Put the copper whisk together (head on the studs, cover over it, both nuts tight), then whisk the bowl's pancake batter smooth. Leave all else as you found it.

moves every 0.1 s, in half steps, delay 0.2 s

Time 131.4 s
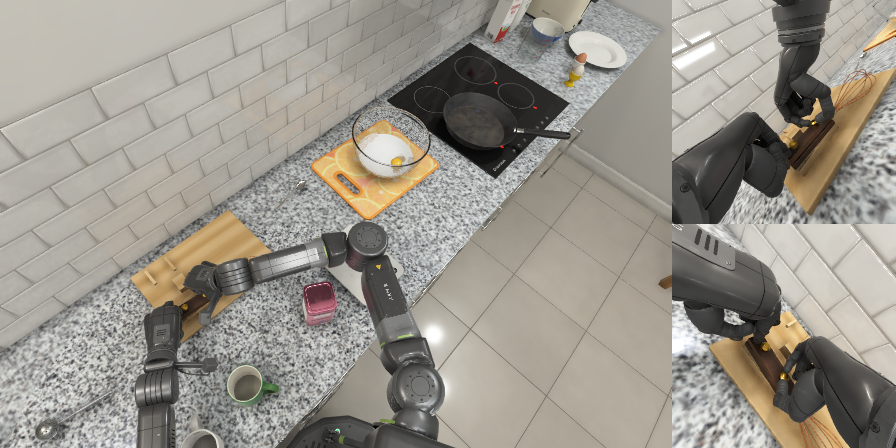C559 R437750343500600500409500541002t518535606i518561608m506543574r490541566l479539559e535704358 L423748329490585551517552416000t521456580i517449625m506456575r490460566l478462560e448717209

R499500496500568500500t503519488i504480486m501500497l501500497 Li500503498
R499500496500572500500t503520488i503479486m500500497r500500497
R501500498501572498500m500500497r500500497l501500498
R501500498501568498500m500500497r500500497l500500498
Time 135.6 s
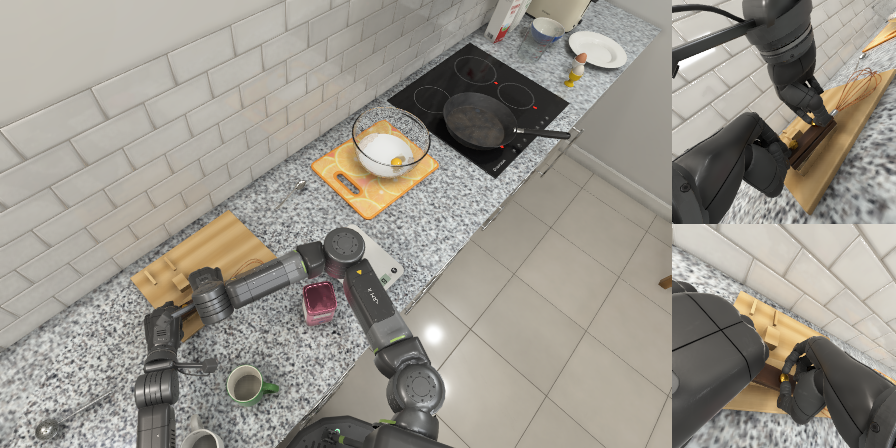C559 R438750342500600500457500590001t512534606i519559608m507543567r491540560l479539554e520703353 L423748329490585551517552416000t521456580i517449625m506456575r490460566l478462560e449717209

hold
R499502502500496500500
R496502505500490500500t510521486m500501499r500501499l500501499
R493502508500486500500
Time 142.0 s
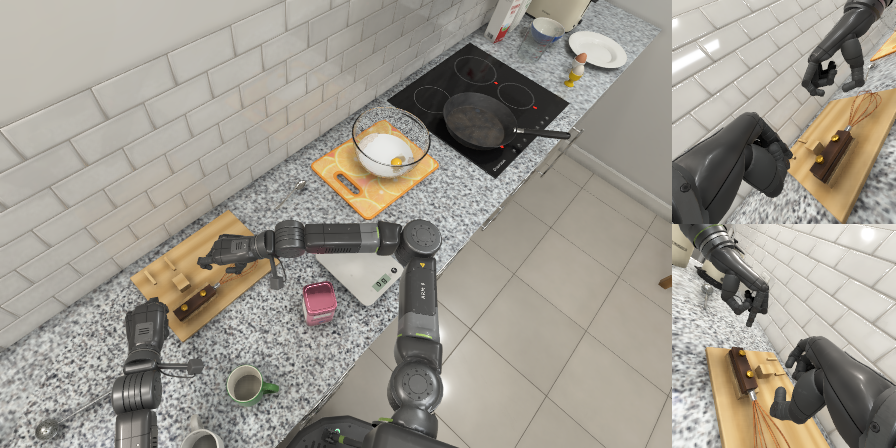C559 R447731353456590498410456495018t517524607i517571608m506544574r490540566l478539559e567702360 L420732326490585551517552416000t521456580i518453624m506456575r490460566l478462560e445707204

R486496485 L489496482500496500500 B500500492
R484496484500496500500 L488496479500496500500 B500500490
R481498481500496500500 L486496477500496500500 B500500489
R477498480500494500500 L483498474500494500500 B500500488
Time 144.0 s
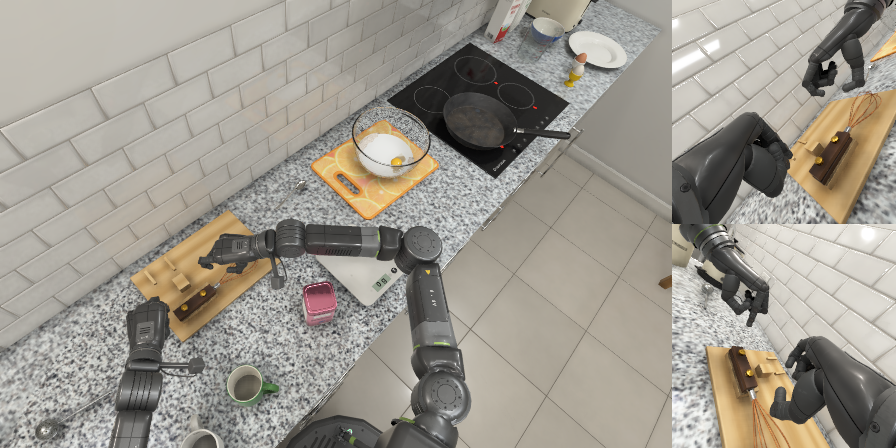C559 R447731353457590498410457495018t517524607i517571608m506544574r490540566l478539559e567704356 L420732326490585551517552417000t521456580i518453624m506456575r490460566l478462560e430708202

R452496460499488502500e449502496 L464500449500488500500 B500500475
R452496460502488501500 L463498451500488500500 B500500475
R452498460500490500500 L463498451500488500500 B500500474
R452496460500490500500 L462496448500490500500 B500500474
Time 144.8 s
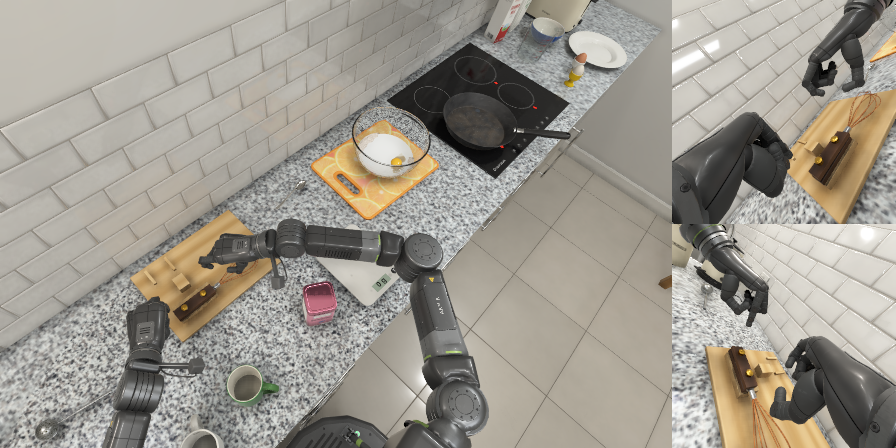C559 R447731353457590498410456495018t517524607i517571608m506544574r490540566l478539559e567705352 L420732326490585551517552416000t521456580i518453624m506456575r490460566l478462560e423710203

R455496463500490500500 L466498454500490500500 B500500476
R457498463500490500500e454500492 L468498456500490500500 B500500477
R459498464499490502500e456498492 L470498457500490500500 B500500478
R460498466501490503500 L470498457500490500500 B500500479
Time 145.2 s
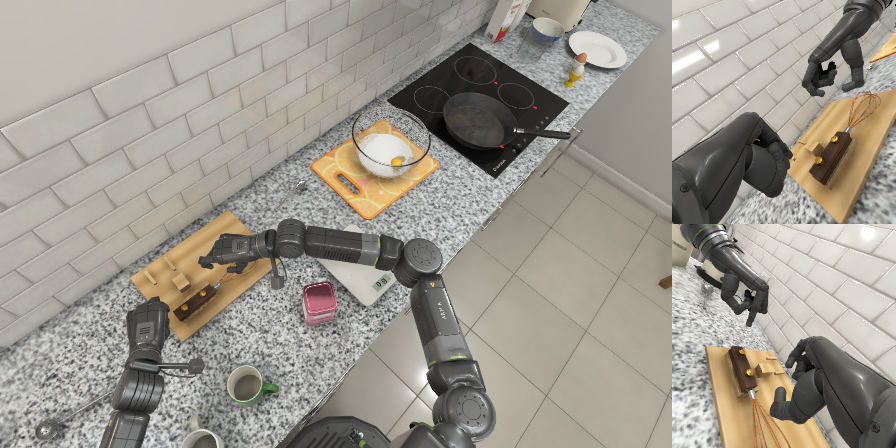C559 R447731353457590497410457495018t517524607i517571608m506544574r490540566l478539559e566706349 L420732326490585552517553417000t521456580i518453624m506456575r490460566l478462560e420711203

R462496469502492501500 L471498459500490500500 B500500479
R463498470500492500500 L472498462500492500500 B500500480
R465496470500492500500 L473498464499492502500 B500500481
R469498473500492500500 L475498465499492502500 B500500483
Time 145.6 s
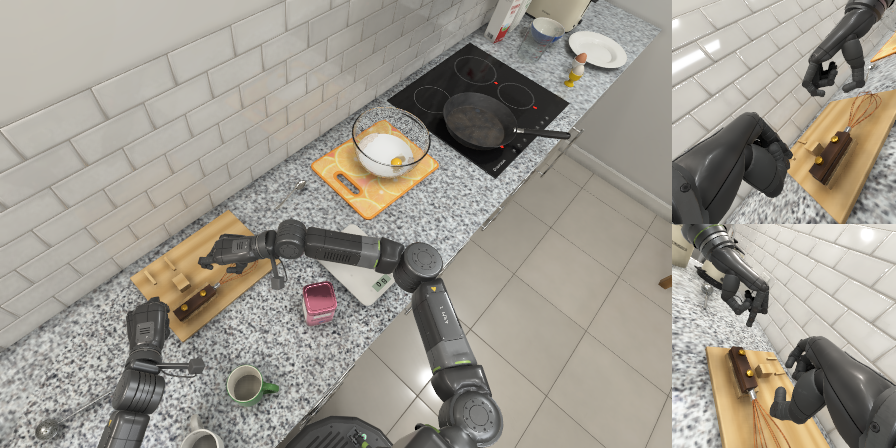C559 R447731353456590498410456495018t517524607i517571608m506544574r490540566l478539559e566706346 L420732326490585552517553417000t521456580i518453624m506456575r490460566l478462560e417711203

R470496474500494500500 L477498467500492500500 B500500484
R474498477500494500500 L480498471500494500500 B500500485
R476498478500494500500 L481498473500494500500 B500500486
R479498481500494500500 L484498476 B500500487
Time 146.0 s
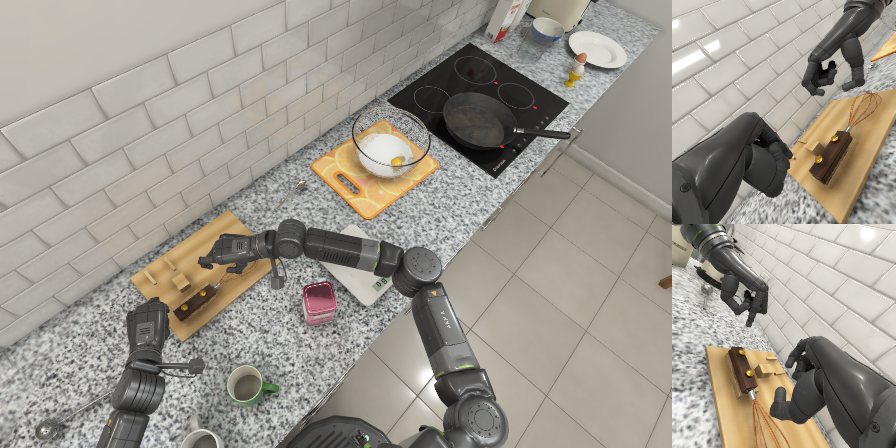C559 R447731353456590498410456495018t517524607i517571608m506544574r490540566l478539559e566707344 L420732326490585552517553417000t521456580i518453624m506456575r490460566l478462560e416712203

R480498483 L486498479500496500500 B500500488
R482498484499496502500 L488496479500496500500e497492482 B500500490
R485498487499496502500 L489496482500496500500 B500500492
R489496488 L492496485500496500500 B500500493
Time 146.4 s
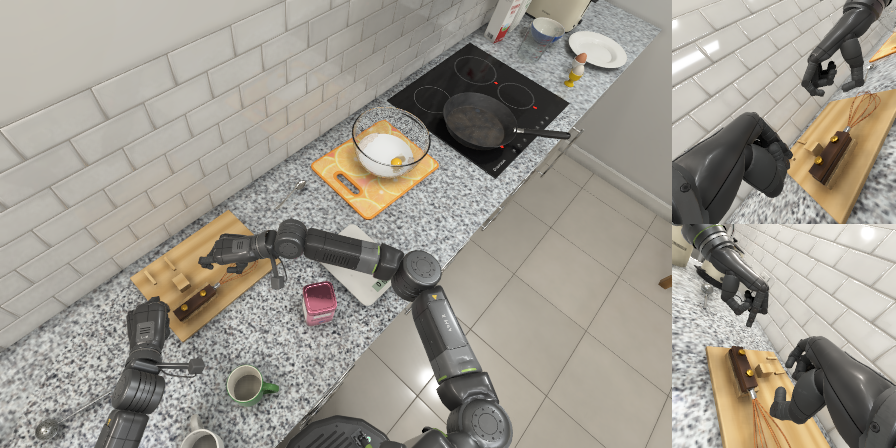C559 R447731353456590498410456496018t517524607i517571608m506544574r490540566l478539559e565707342 L420732326490585552516553417000t521456580i518453624m506456575r490460566l478462560e414711203

R492496491502498501500 L495498490 B500500494
R494498492 L496498492 B500500496
R497498495500498500500 B500500498
L501498496
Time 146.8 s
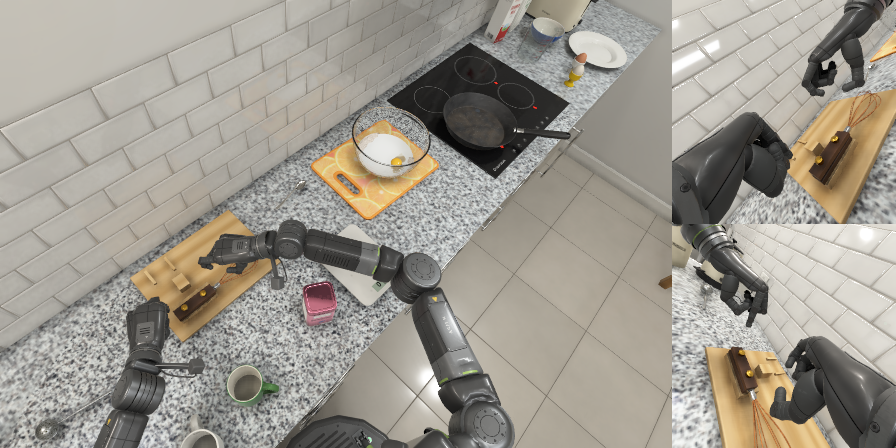C559 R447731353456590498410456495018t517524607i517571608m506544574r490540566l478539559e565708341 L420732326490585552517553417000t521456580i518453624m506456575r490460566l478462560e414711204

hold
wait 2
Lt499500501i499497501
Lt499500513i498484504
Lt497515535i497464504
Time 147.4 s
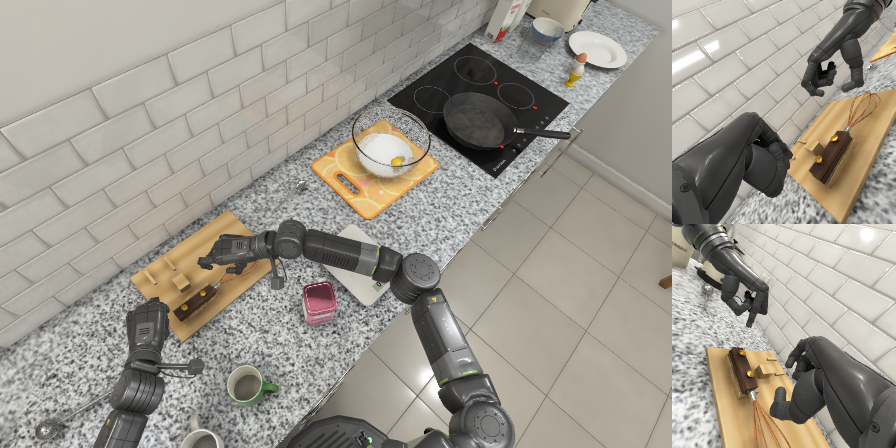C559 R447731353456590497410456495018t517524607i517571608m506544574r490540566l478539559e565708341 L420732326490585552516552416000t521456580i518452624m506456575r490460566l478462560e414711203

Lt495542541i498455500
Lt496552527i500460496l501499500
Lt498536508i501476495
Lt499518498
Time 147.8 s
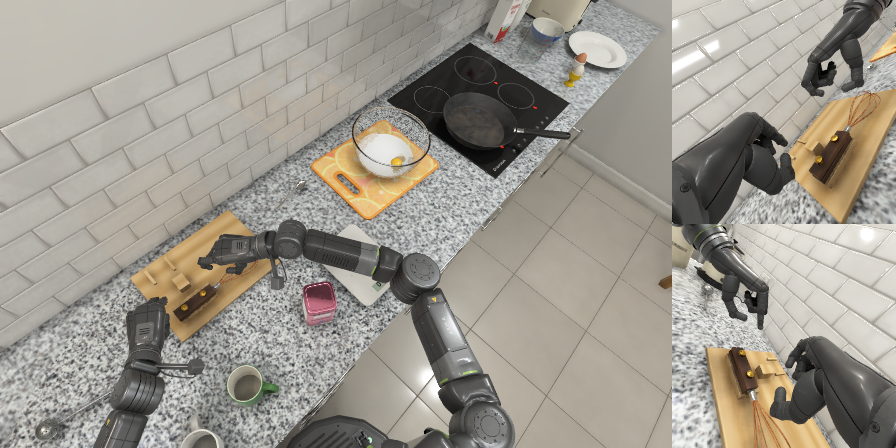C559 R447731353456590497410456495018t517524607i517571608m506544574r490540566l478539559e565708341 L420732326490585552516552416034t517482623i515411628m506456575r490460566l478462560e414711203

Lt499507498
hold
Rt503501500i499502502
Rt523513503i499517508m499501514r500500502l500500501
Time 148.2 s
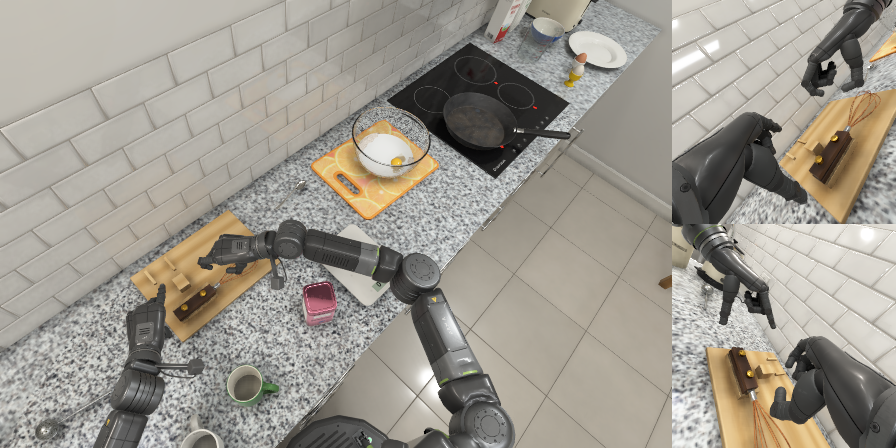C559 R447731353456590497410456495018t517524607i517571608m506544574r490540566l478539559e565708341 L420732326490585552516552416070t515511623i516395624m506456575r490460566l479461560e414711203

Rt542532497i501540507m497524543r498506531l500498511
Rt545550484i506558494m497576545r494546554l493518539
Rt524557470i508551482m499605509r489593533l484561539
Rt497550469i508526486m501581482r491591500l479576515
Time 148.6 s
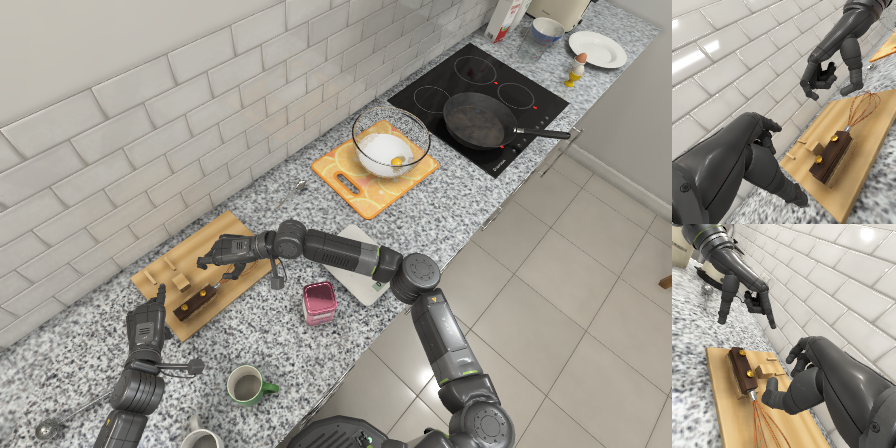C559 R447731353456590497410456495019t551544609i517602617m504555609r492541587l479537568e565708341 L420732326490585552516552416072t515512623i516395624m506456575r490460566l479461560e414711203

Rt489530480i505511491r500556478l488558490
Rt492512491i502500500m500503497r502512492l496521489
Rt497496503i495481516m499479515r503494504l498507494
Rt494480512i491449528m499432519r503460518l501485508
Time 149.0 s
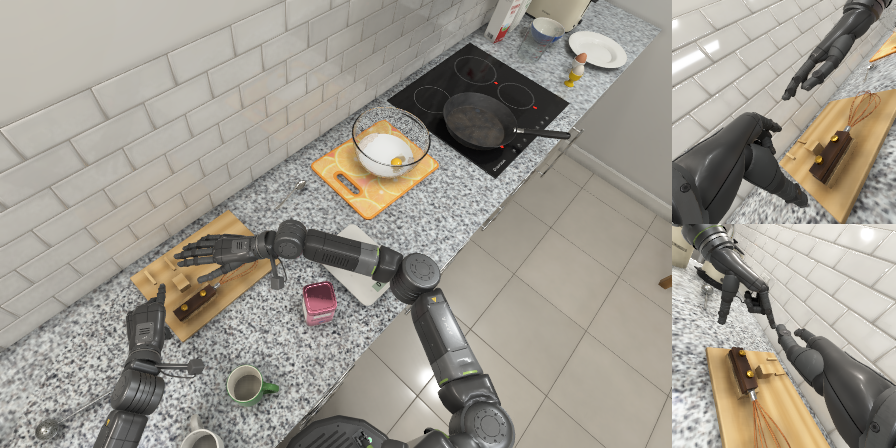C559 R447731353456590497410456495030t561601575i526642599m504652604r480640602l460615593e565708341 L420732326490585552516552416072t515512623i516395624m506456575r490460566l479461560e414711203

Rt484466513i492423522m501404486r506418500l511445508
Rt472458503i497430507m503423458r507416464l517428484
Rt471463494i501459497m501465458r505450449l514446459
Rt481477495i501485497r502486464l511480465
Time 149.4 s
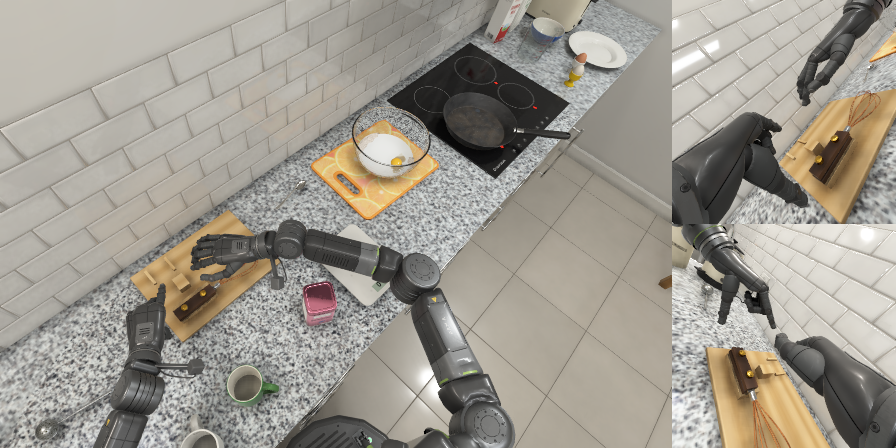C559 R447731353456590497410456495000t547576588i516576629m505561611r486570615l466575603e565708341 L420732326490585552516552416072t515512623i516395624m506456575r490460566l479461560e414711203

Rt492490497i500496499m501498493
Rt497497499i500496499m500499494r500499495l501500494
R499502496t498498499i500498499m500500495l500500496 L504500501499494497500t500496501i499505501
R494510492i500498499r500500499 L507502504495480494500t500490501i499510501
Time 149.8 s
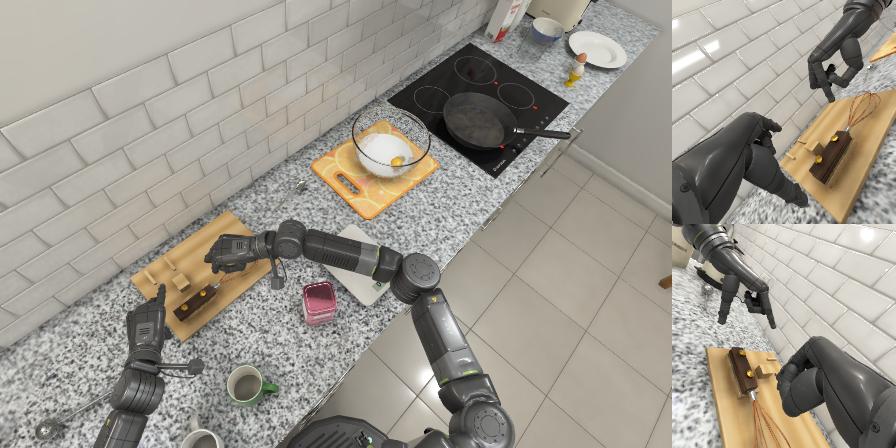C559 R447731353456590497410456495000t524546582i517550625m506543578r490540568l478539563e565708341 L420732326490585552516552416072t515512623i516395624m506456575r490460566l479461560e414711203

R488520486t499499499 L510504507491468489500t500488501i500512501
R486524485t499500499i500502501 L510504507489462488500t500489499i500509498
R486524483i500502501 L508504507491462489500t500490494i500509490
R486524485t499500500 L508506507491462489500t500488487i500511483
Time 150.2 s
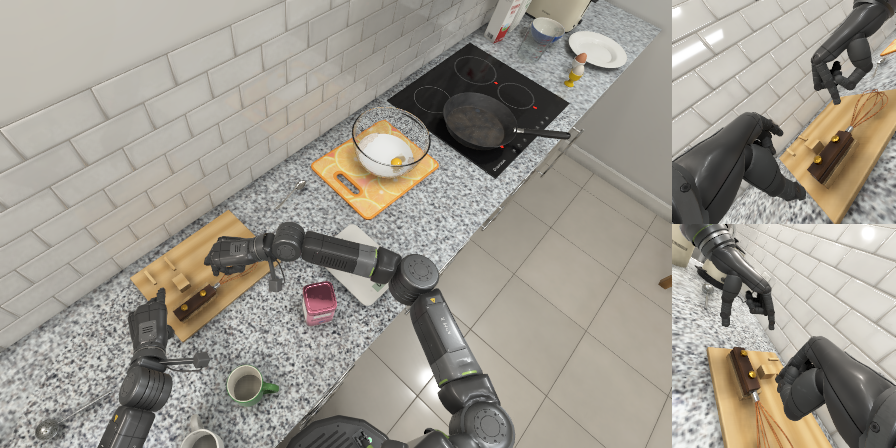C559 R445734351456590497410456495000t522544581i517546624m506543574r490540566l478539560e563709340 L421733326488588547531548418054t515501624i515408626m506456575r490460566l479461560e415713209

R486522483 L510504507491462489500t501489484i501510485
R486522485 L510504507489462488500t501491488i502510492
R490518486 L510504509489462488500t501489494i502510498e515492557
R494512492 L508506509489462488500t501490498i501510500
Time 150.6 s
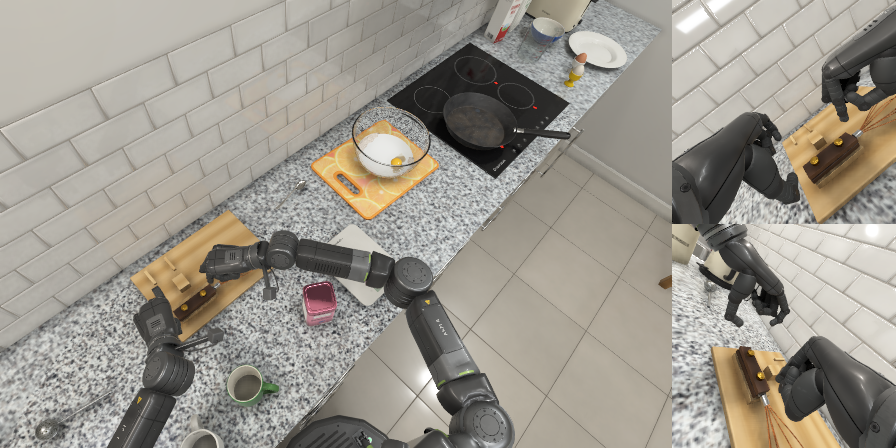C559 R442739348456590497410456495000t521544580i517548625m506544574r490540566l478539560e560712339 L422734328484591538554540426032t516486610i516423609m506456575r490460566l479461560e417714219

L508506509491462489500t501490500i500505500
L508506507491462489500t500498500i500501499
L508504509491462489500t500497498i501507496m501500498r500500498l500500498
L508504509489462488500t499504500i500502500m501500500r500500501l500500499
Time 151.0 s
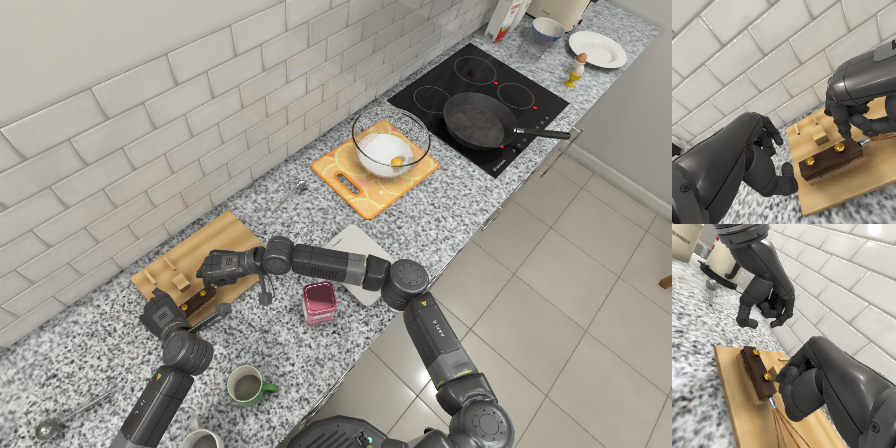C559 R440741347456590497410456495000t521544580i517548625m506544574r490540566l478539560e560712339 L423736329484595527574530440015t517474607i517432608m506456575r490460566l479461560e421713229

R503496499 L508506509490462486500t500498500r500500501
L508506507490464486500t501495499i501504500m500500499r500500499
L506506506489464488500t501499500i500500501m499500500r501500500
L506506506491462489500t501500500i500499500r500500501e534486551
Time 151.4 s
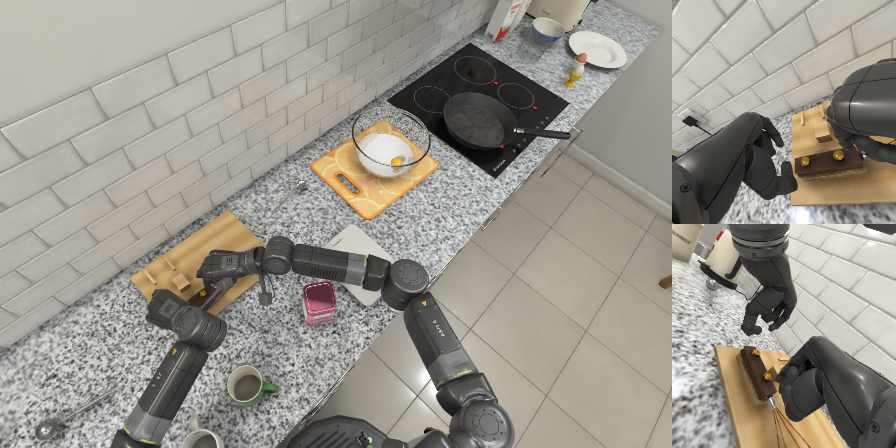C559 R440741347456590497410456495000t521544580i517548625m506544574r490540566l478539560e560712339 L424738330487598517590519460013t517473606i517435607m507456574r490460566l478461559e426712240

L506506506491462489500t500501501m500500501r500500501
L506506506491462489500
L506508506489462488500
L506508508489462488500
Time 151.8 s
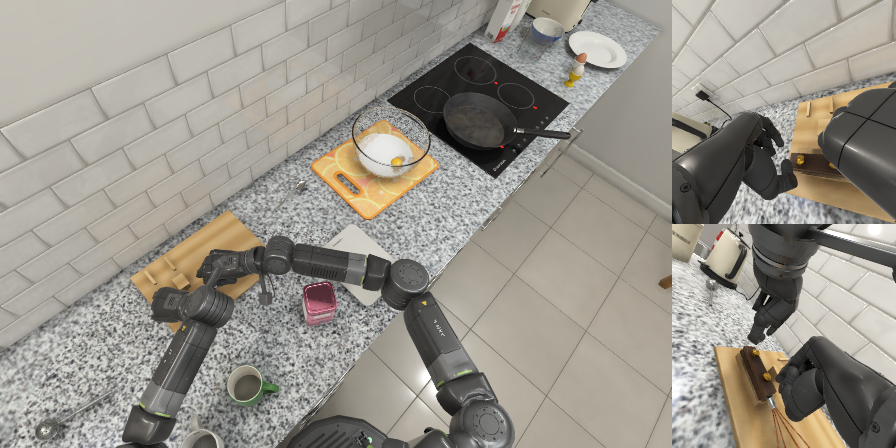C559 R440741347456590497410456495000t521544580i517548625m506544574r490540566l478539560e560712339 L425740332492599508598509482011t518472606i518435607m506456574r490460566l478461559e433710250

L506512506491468489500e538484539
L505518504494478492500e524486524
L501518498497488497500e511492512
L501510498
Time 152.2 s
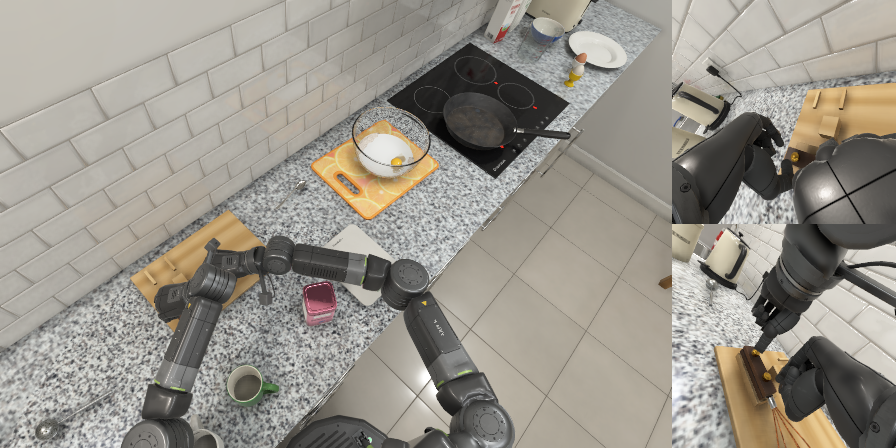C559 R440741348456590497410456495000t521544580i517548625m506544574r490540566l478539560e560712339 L427742333499600500600501505011t518472607i518435607m506456574r490460566l479461559e440708257

L501500498500498500500
L501498498
hold
hold
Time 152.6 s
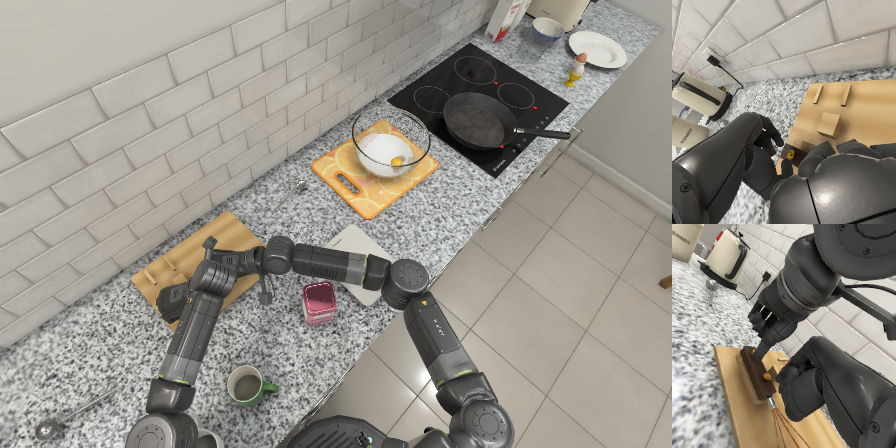C559 R440741347456590497410456495000t521544580i517548625m506544574r490540566l478539560e560712339 L427744333500600499600500509011t518472607i518435607m506456574r490460566l478461559e440707258

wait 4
R503496499 L503498499
hold
hold
R503498497
hold
hold
R503510499 L503504499
R503522499 L503510499
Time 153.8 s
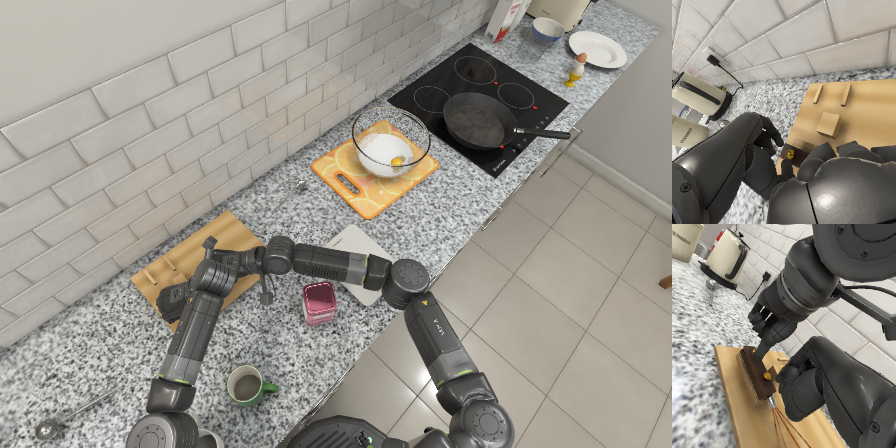C559 R441741347456590497410456495000t521544580i517548625m506544574r490540566l478539560e560712339 L427744333500600499600500509011t518472607i518435607m506456574r490460566l478461559e440708258

R503528499 L503516499
R503522499 L503516499
R503512499 L503516499
L503514497
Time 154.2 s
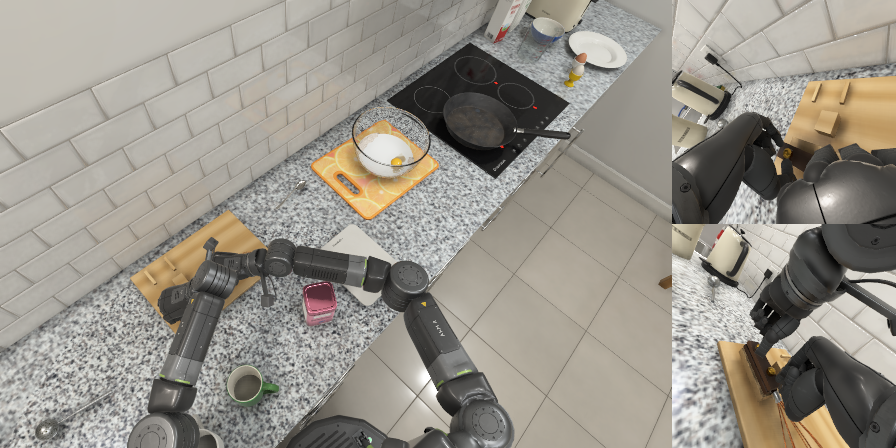C559 R441746348456590497410456495000t521544580i517548625m506544574r490540566l478539560e560715338 L427747333500600499600500509011t518472607i518435607m506456574r490460566l479461559e441709258

R501498498 L501508496
L501502498
hold
hold
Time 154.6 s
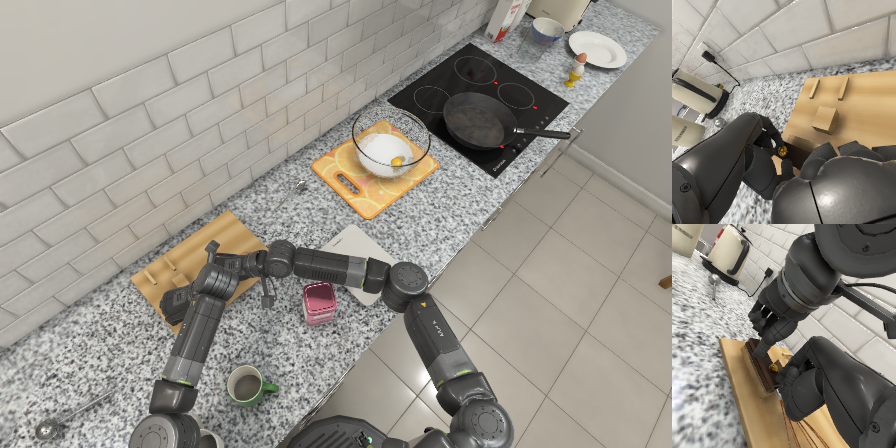C559 R441747348456590497410456495000t521544580i517548625m506544574r490540566l478539560e560716338 L427750333500600499600500509011t518472607i518435607m506456574r490460566l479461559e441710258

hold
R501500496
R501506496
R503510499
R503514499i500499500
R503518499
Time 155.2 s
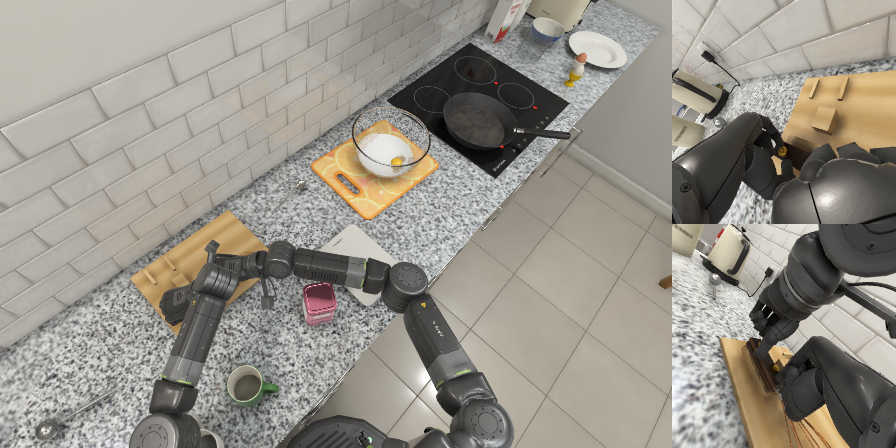C559 R441747348456590497411456495000t521544580i517549625m506544574r490540566l478539560e560716338 L427750333500600499600500509011t518472607i518435607m506456574r490460566l478461559e441710258

R501522498
R501524498
R501526498
hold
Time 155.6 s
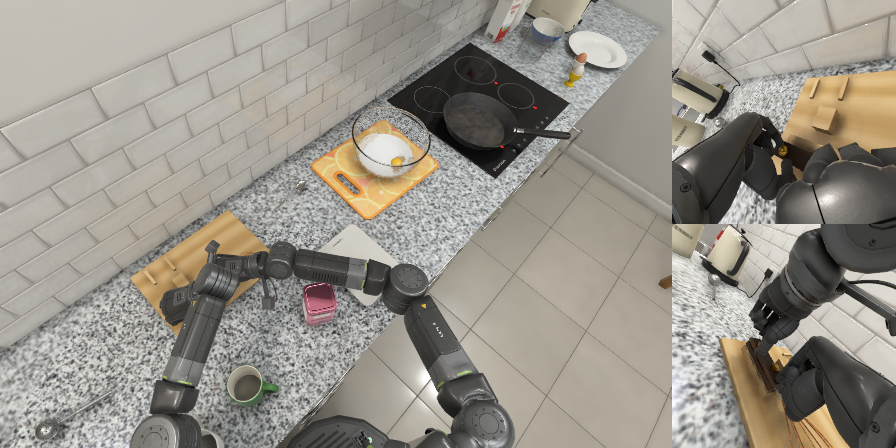C559 R441747348455589498411454495000t521544580i517548625m506544574r490540566l478539560e560717338 L427749333500600500600500509012t518472607i518435607m506456574r490460566l479461559e441710258

hold
R501528498i499499500 L496500499500506500500t500495500i500500501
L494500498500510500500
L492500498500512500500
Ri500498499 L494498498500518500500t500498500
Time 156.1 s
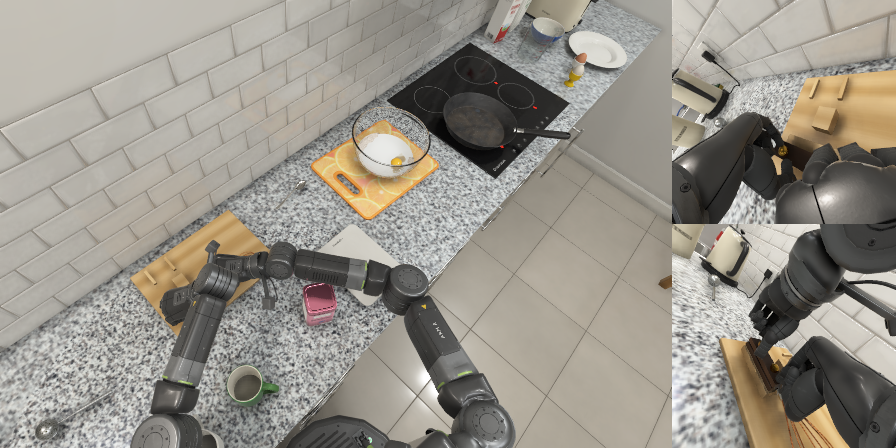C559 R441747347454589497411454495000t521544580i517549625m506544574r490540566l478539560e560718338 L427749333500600499600500507009t518469607i518434608m506456574r490460566l479461559e440711257

Ri500497499 L496498501500550500500
L497500501501586498500t500499500e439504433
Ri500498499 L496500499501608498500t500499500
Ri500497499 L497500497501614498500t500498500
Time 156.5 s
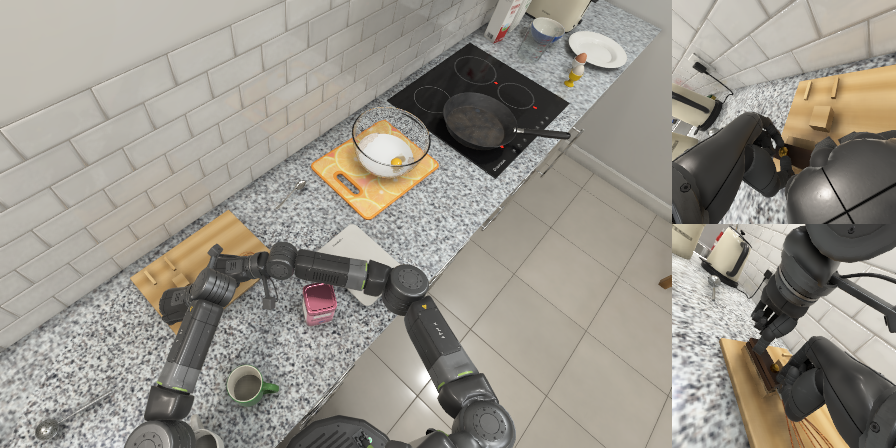C559 R441747347454589497411454495000t521544580i517549625m506543574r490540566l478539560e560718338 L427749333500600499599500484006t518466607i518434608m506456574r490460566l478461559e434711250

Ri500497499 L496500499502614501500
L497498501502614501500e460504435
Ri500496499 L497498501503610499500t500502499i500503499
L497498503501604498500t500497497i501507497m500500498r500500498l500500499e484494470
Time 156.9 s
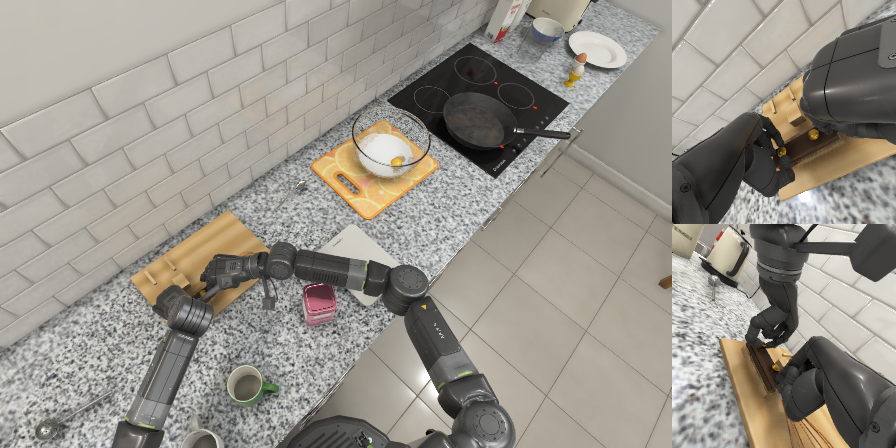C559 R441747347454589497411454495000t521544580i517549625m506543574r490540566l478539560e560718338 L426750333500600499562500421005t518465607i518434608m506456574r490460566l479461559e424713236

L495498503501600498500t501492495i502511495m500500497r500500497l501500497
L497498503501600498500t501488494i502512494m500500497r500500497
R503530499 L499498502503600499500m500500497r500500497l501499497
L501498503502602501500m500500497r500500497
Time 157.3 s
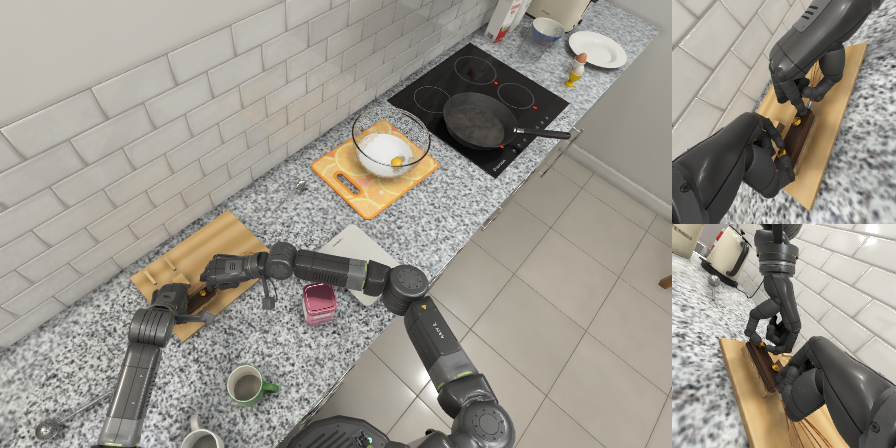C559 R441747347454589498411454495000t521544580i517548625m506543574r490540566l478539560e560717338 L426750333500600499497499400003t518465606i518438607m506456572r490460564l479461557e423713234

L501498504502592501500i503512493m500500497r500500497l500500498
L503498503501560498500t500488493m500500497r500500497l500500498
Ri500496499 L503498503501526498500m500500497l500500498
Li501512493m500500497r500499497l500499498
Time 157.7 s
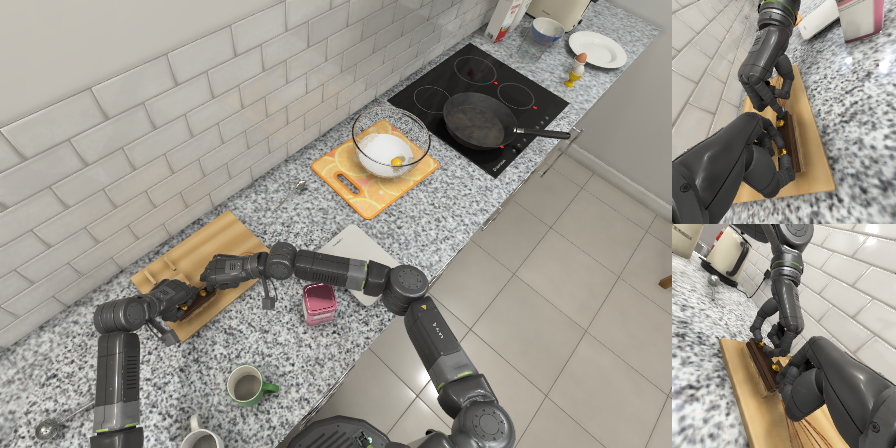C559 R441747347454589498411454495000t521544580i517548625m506543574r490540566l478539560e560718338 L426750334500600500439500421003t518465606i519438608m506456568r490460560l479460554e429712244

L504498501
Lt502488494i501511494m500500498
R503530499i500498499 L501498503499498502500t501494497i500505497m500500499r500500501
L501498503499494502500t501500500i501500500m500500501r500501501l500501501
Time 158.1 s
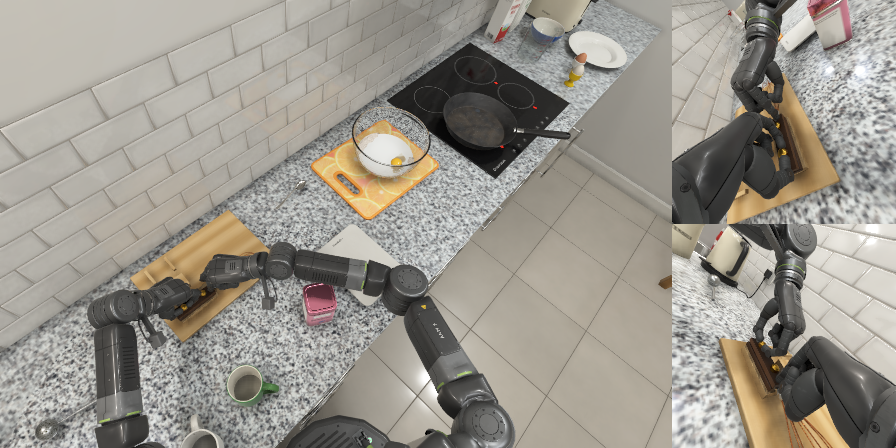C559 R441747347454589498411454495000t521544580i517547624m506543574r490540566l478539560e560718338 L426750334501600501435501424003t517465606i519439608m506456564r491459557l479459552e429712245

Ri500497499 L499498502497466501500t500501500i500499500
L500500500497432501500t500502500i500497500e463506444
L501500498500408500500t500502500i500496500
Ri500499500 L501500496500402500500t500502501
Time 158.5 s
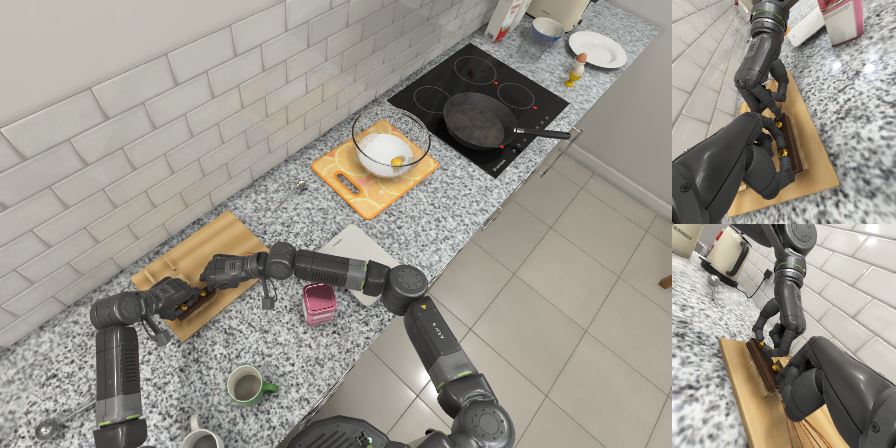C559 R441747348454589497411454495000t521544580i517547624m506543574r490540566l478539560e560718338 L426749334500600500452499412005t517467606i520438608m506456565r491460558l478460553e426713240

L501498498501402498500t500502500i500499500m500500502r500500501l500500501e482496465
Ri500498499 L501498498500400500500t500502500i499500500m500500505r500500503l500500503
L500500500500398500500t500502499i498500500m500500506r500500503
L500500500500394500500t500502500m500500505l500500503
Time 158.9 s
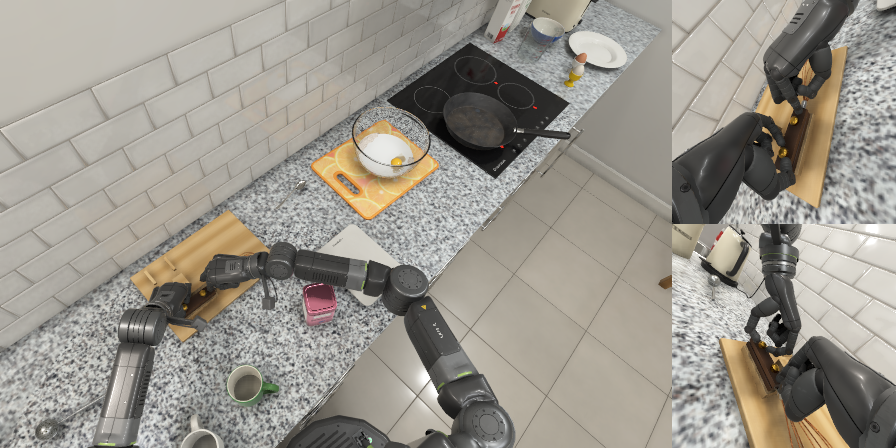C559 R441747347454589498411454495000t521544580i517549625m506543574r490540566l478539560e560718338 L426750333500600499514499401009t517469607i519435608m506456568r491460560l478460554e422712232

Ri500496498 L500498500502388501500m500500504r500500502l500500503
Ri501494498 L502498501502384501500l500500502
L502498501500382500500r500500502l501500502
L502500501498380499500r500500502e568490591
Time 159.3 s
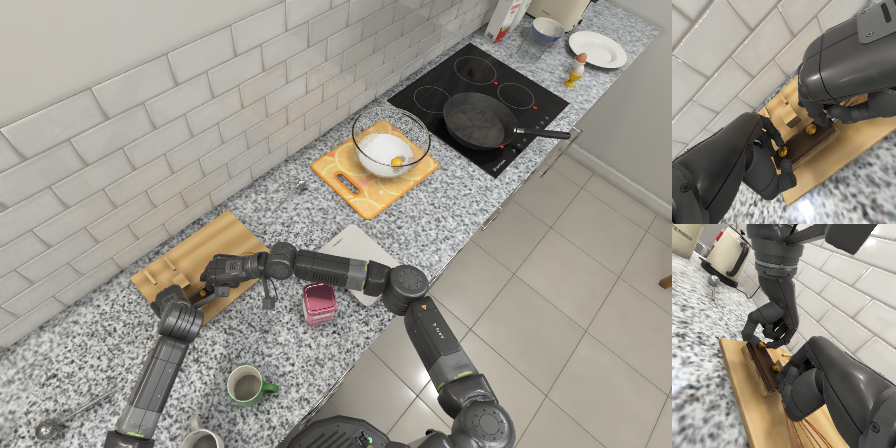C559 R441747347454589498411454495000t521544580i517549625m506543574r490540566l478539560e560718338 L426749333500600501576500436010t517471606i518435608m506456574r491460563l478460558e426711240

L503498499498382499500
Ri501496498 L503498499497412501500r499500502l500501501
L503500499498452499500
Ri501494498
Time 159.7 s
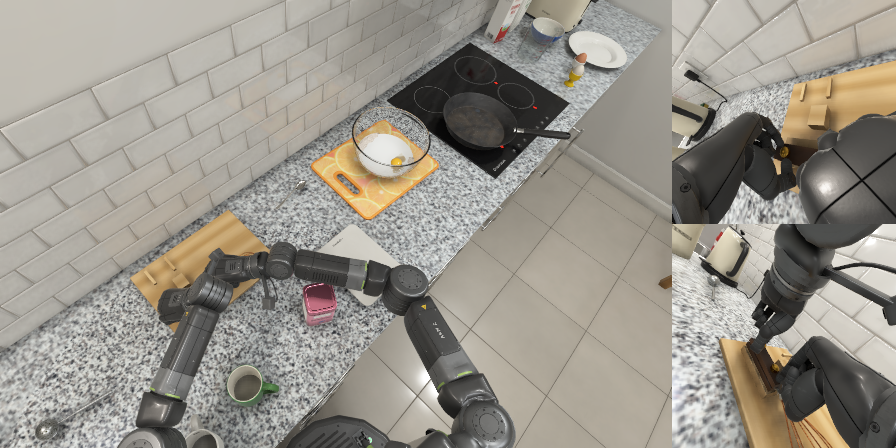C559 R441747348454589497411454495000t521544580i517549625m506543574r490540566l478539560e560718338 L426749333500600500600500503010t517471607i518435608m506456574r490460565l479461559e438710256

hold
Ri501492497
Ri501495498
Ri501495498
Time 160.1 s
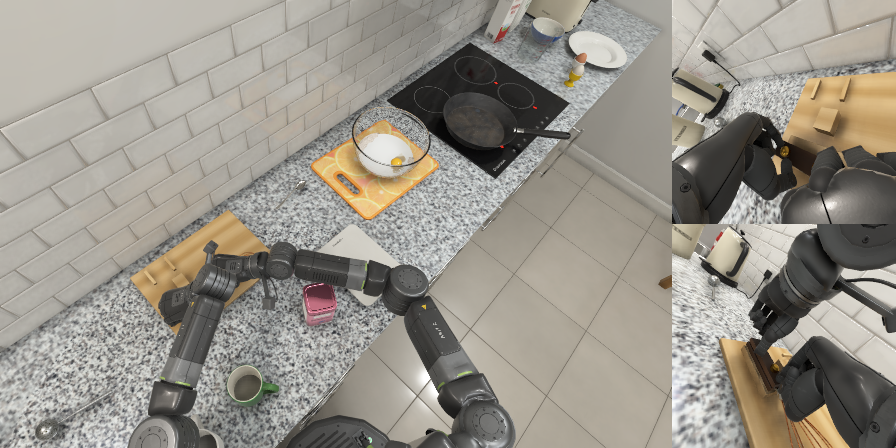C559 R441747347454589497411454495000t521544580i517548625m506543574r490540566l478539560e560718338 L427749333500600500600500509010t517471607i518435608m506456574r490460566l478461560e440709257

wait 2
L497500501
hold
L497500501
hold
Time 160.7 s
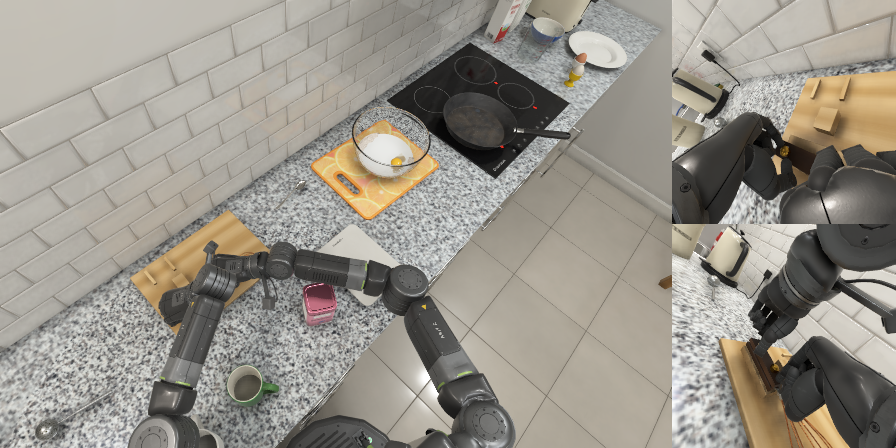C559 R441747348454589497412454495000t521544580i517549625m506543574r490540566l478539560e560718338 L426749333500600500600500509010t517471607i518435608m506456574r490460566l478461560e440709257

Ri501494498
hold
Ri501493497 L498500499500502500500t500496500i500504500
L498500499500506500500t500495500i500505500
L497502501500510500500i500505500
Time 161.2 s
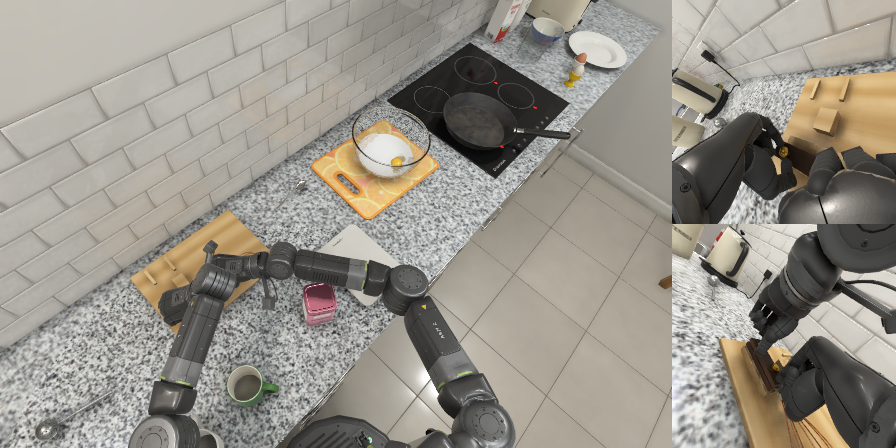C559 R441747348454589497411454495000t521544580i517548625m506543574r490540566l478539560e560718338 L426750333500600500600500509010t517471606i518435608m506456574r490460566l478461560e440709257

Ri501492497 L499502502500512500500i500499500
L499500502500524500500i500499500
Ri501492497 L500500500500558500500t501500498i501505498l500500499
Ri501493497 L496500499500592500500t501494496i502511495m500500497r500499498l501500498e436502430
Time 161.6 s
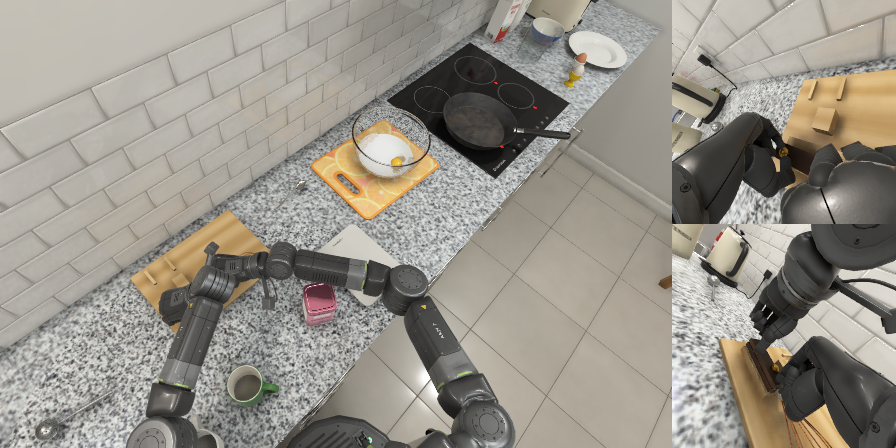C559 R441747347454589497412454495000t521544580i517548625m506543574r490540566l478539560e560718338 L426750333500600500600500503004t517466607i518438608m506456574r490460566l478461560e438710256

L496500499500612500500t501490494i502513493r500500497l501500497
L500500500500614500500t501491495i502511494m500500497
Ri501491497 L500500500501614498500t501490495i503512493m500500497r500500497l501499497
L499500502501612498500t500490495i503513493m500500497r500500497e464506436
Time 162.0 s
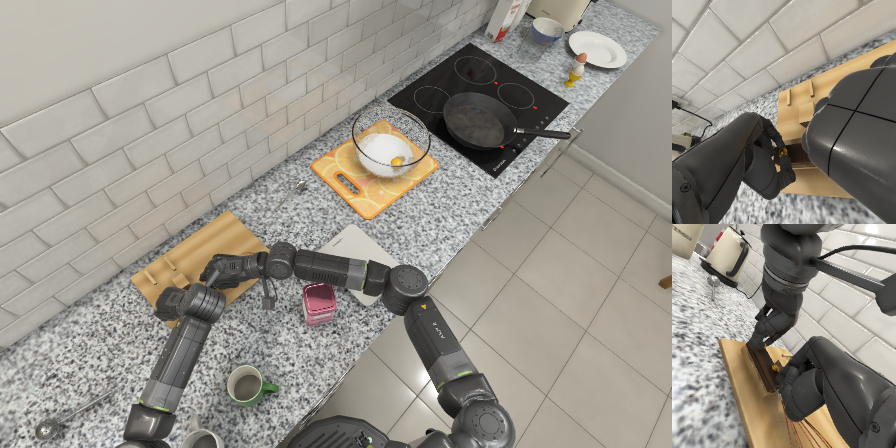C559 R441747347454589498412454495000t521544580i517548624m506543574r490540566l478539560e560718338 L426750333500600499584500446003t518466605i518440608m507456571r490460563l479461557e427711242

L501500503501608498500m500500497l500500498
Ri501494497 L503500503500602500500m500500497r500499497l500500498e487496475
L503500503501600498500
Ri501494497 L501500503501600498500m500500497r500499497l500499498
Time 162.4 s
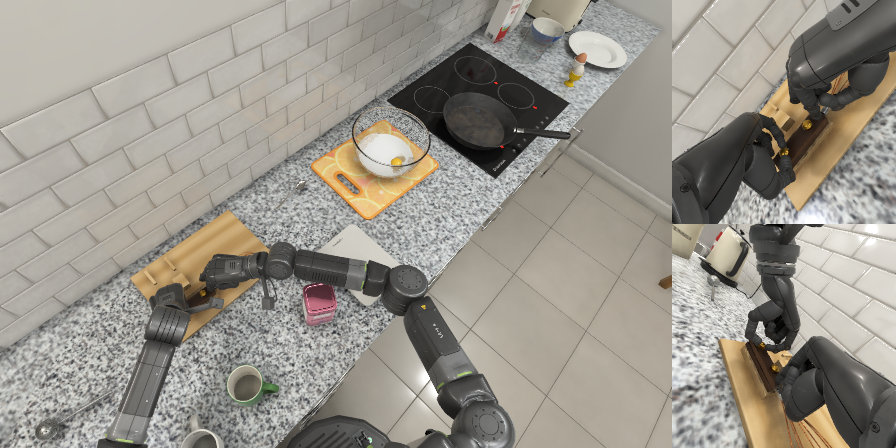C559 R441747347454589498411454495000t521544580i517547624m506543574r490540566l478539560e560718338 L425750333500600499526499404003t518466605i521440608m507456567r490460560l479461554e422711233

Ri501493497 L501500503501600498500
Ri501492497 L501500503500604500500
Ri502491496 L504500501502588501500t502489494m500499498r500499499l500499499
Ri502489496 L504500501503552499500
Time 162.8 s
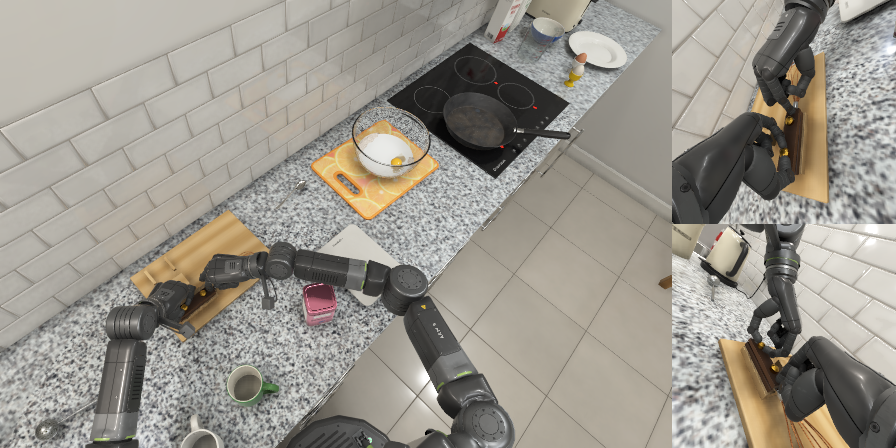C559 R441747347454589497411454495000t521544580i517548624m506543574r490540566l478539560e560718338 L425750334500600500462500408003t517466606i521440608m507456564r490459557l478460552e426712240

hold
Ri502488495 Lr500499499
Ri501491496 L503500499499500502500
hold
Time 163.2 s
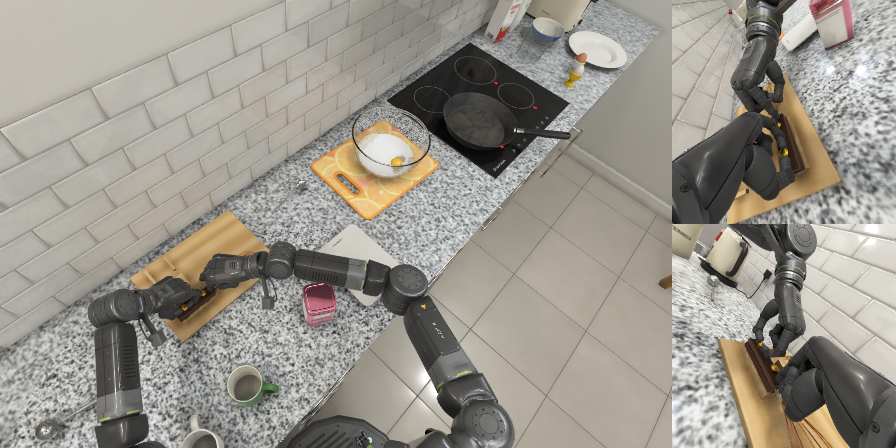C559 R441747348454589497411454495000t521544580i518546624m506543574r490540566l478539560e560718338 L426750334501600501435501424004t517466605i521440608m507455562r490458557l478459551e430711245

Lt502491496i499511494
Ri501492496 L500500500499496502500t501497498i500504498
L497500501499490502500t500501500i501500500
Ri502490496 L497500501499460502500i502499500
